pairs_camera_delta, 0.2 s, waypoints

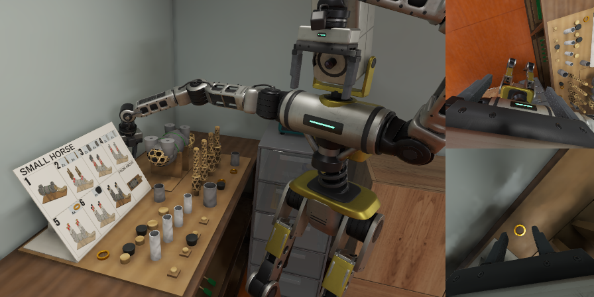R -405 35 1304, -18 83 53, 78 -21 59, 50. L 206 -130 656, -3 92 40, -71 -30 63, 110. Base. Camera 648, 3 -92 -40

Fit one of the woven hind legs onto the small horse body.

R: position x=-3 y=+30 z=+5 rotation rx=-0.6 ry=+0.7 rz=-1.8 | L: position x=+0 y=+0 z=+0 rotation rx=+0.0 ry=+0.0 rz=-0.1
